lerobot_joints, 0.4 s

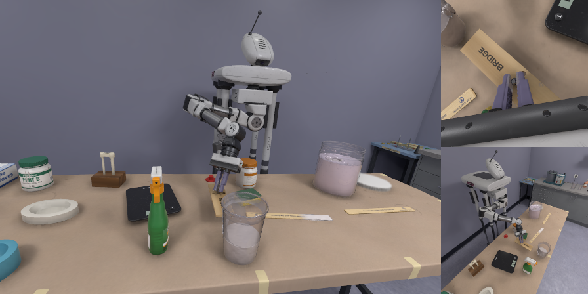R joints 86 104 -97 120 -113 67 77, 716 -253 74, 44 -30 -84, -56 -83 0, 10. Torso joints 672. Base. Camera 1374 -362 421, -95 15 -28, 14 99 6
{"j1.pos": 85.7, "j2.pos": 103.9, "j3.pos": -96.6, "j4.pos": 120.2, "j5.pos": -113.5, "j6.pos": 67.2, "j7.pos": 77.1, "grip.pos": 9, "t1.pos": 672.4, "forward.pos": 0.0, "left.pos": 0.0, "turn_left.pos": 0.0}

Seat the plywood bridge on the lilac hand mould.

{"j1.pos": 88.4, "j2.pos": 108.0, "j3.pos": -83.1, "j4.pos": 124.9, "j5.pos": -100.8, "j6.pos": 69.7, "j7.pos": 65.0, "grip.pos": 0, "t1.pos": 671.7, "forward.pos": 0.0, "left.pos": 0.0, "turn_left.pos": 0.0}
